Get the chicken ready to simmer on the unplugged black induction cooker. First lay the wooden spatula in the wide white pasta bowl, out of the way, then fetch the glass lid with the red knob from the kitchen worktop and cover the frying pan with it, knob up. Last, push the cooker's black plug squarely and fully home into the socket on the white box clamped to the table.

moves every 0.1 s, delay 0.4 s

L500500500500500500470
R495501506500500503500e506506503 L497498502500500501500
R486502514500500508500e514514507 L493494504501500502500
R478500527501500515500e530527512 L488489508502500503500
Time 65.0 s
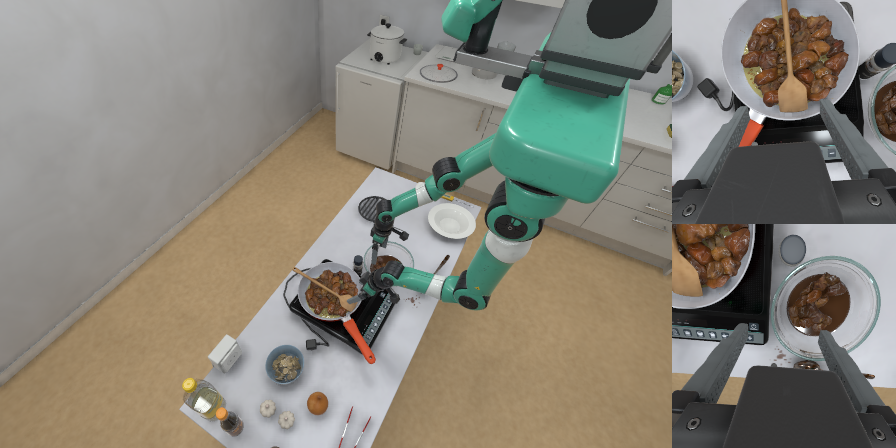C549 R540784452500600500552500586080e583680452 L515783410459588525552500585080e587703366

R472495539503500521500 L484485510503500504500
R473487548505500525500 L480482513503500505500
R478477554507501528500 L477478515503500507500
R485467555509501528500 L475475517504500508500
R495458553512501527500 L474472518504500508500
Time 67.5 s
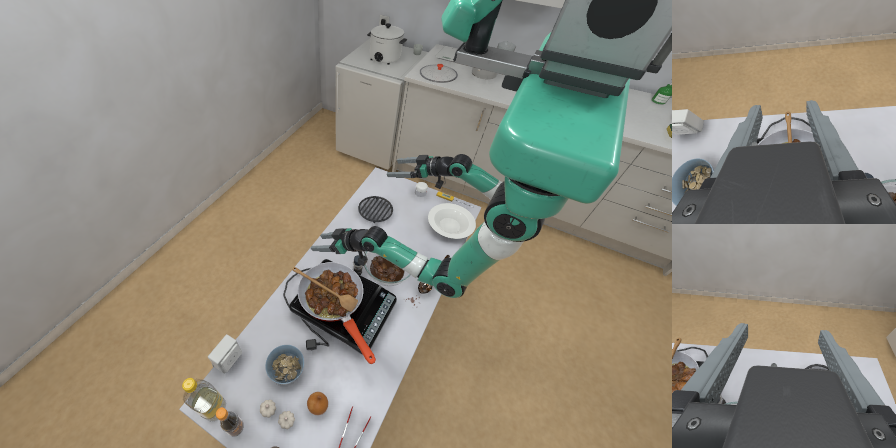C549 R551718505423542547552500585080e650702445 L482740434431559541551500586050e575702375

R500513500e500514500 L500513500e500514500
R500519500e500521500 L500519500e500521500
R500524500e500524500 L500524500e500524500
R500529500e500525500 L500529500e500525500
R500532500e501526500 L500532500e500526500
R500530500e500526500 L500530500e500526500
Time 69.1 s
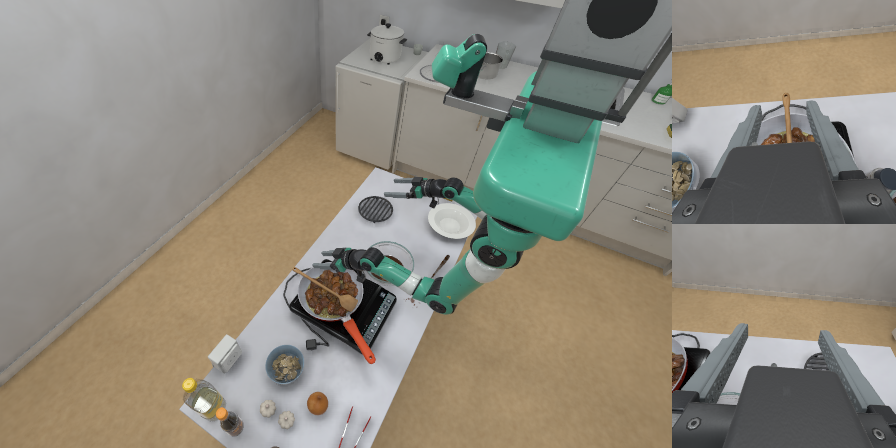C549 R551745505423542547552500585080e651728445 L482769434431559541551500586050e575728375

R500525500e500526500 L500526500e500526500
R500526500e500526500 L500526500e500526500
R500526500e500526500 L500526500e500526500
R500526500e500526500 L500526500e500526500
R500525500e500526500 L500525500e500526500
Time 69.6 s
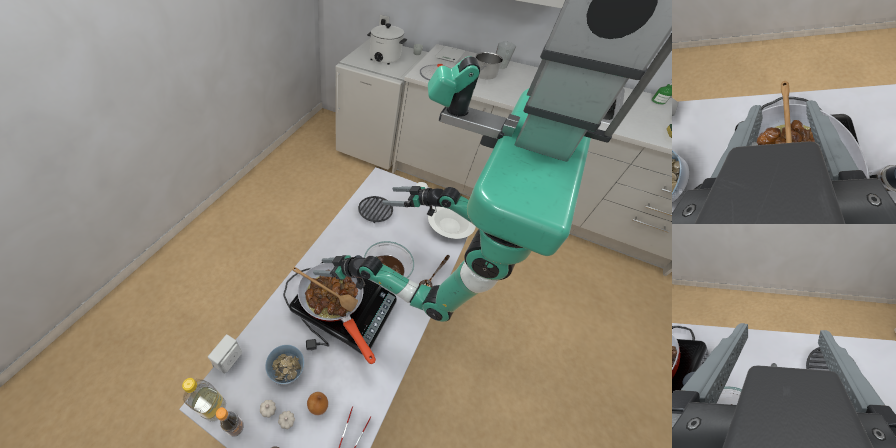C549 R551757505423542547552500585080e651739445 L482780434431559541551500586050e575739375

R500524500e500526500 L500524500e500526500
R500521500e499526501 L500521500e500526500
R500517500e499524501 L500517500e500523500
R500511500e499516501 L500512500e500516500
hold
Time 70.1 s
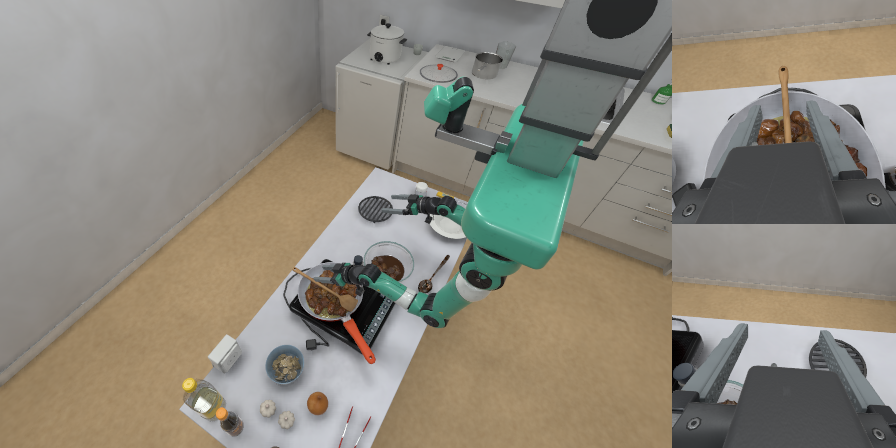C549 R551768505423542547552500585080e651751445 L482791434431559541551500586050e575751375

hold
hold
L493509504499500499500
L486517508
L478525513499500498500
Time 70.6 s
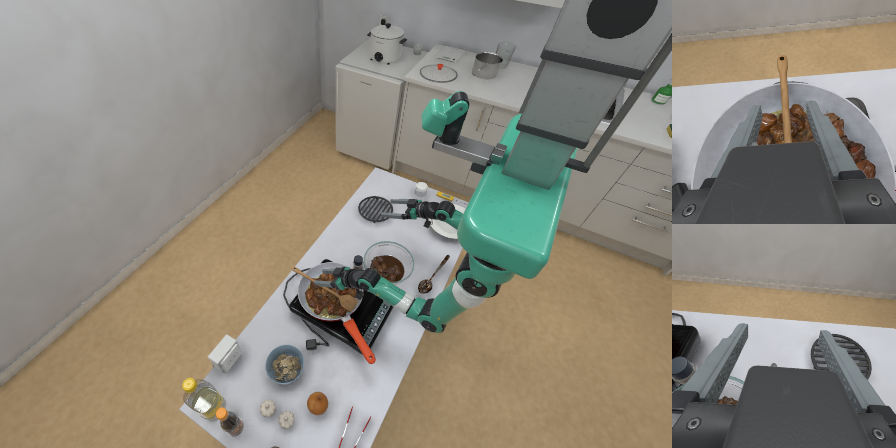C549 R551772505423542547552500585080e650757445 L482796434431559541551500586050e575757375

L476528514499500498500
L478527513
L481523511499500499500
L485519508
L487515507
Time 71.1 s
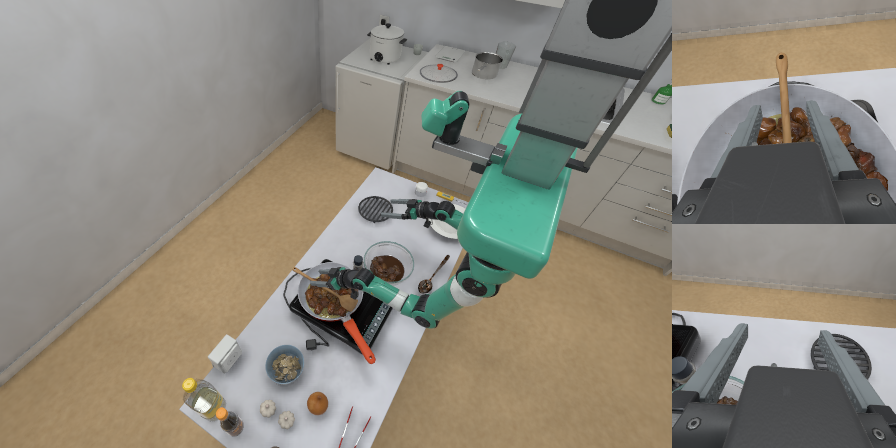C549 R551773505423542547552500585080e650757445 L475803438432560541551500586050e568755379

L492510505
hold
hold
hold
hold
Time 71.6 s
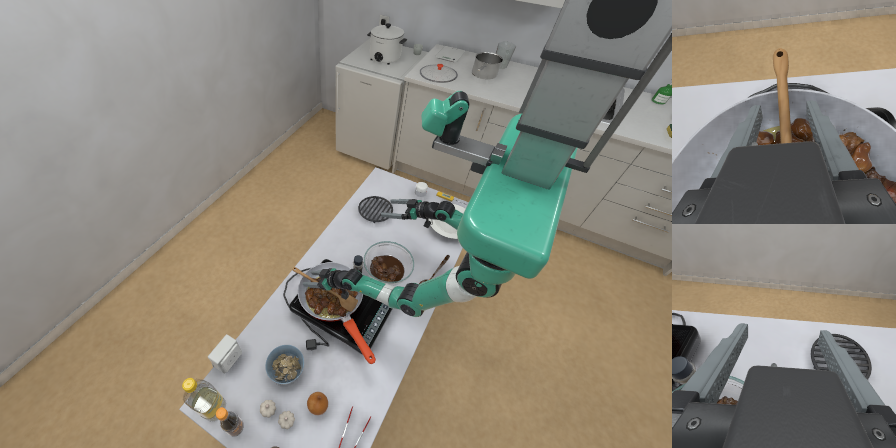C549 R551773505423542547552500585080e650757445 L468811442432561540551500586050e558750386

L500500500500500500460
L500500500500500500460
L500500500500500500460
L500500500500500500460
L500500500500500500467
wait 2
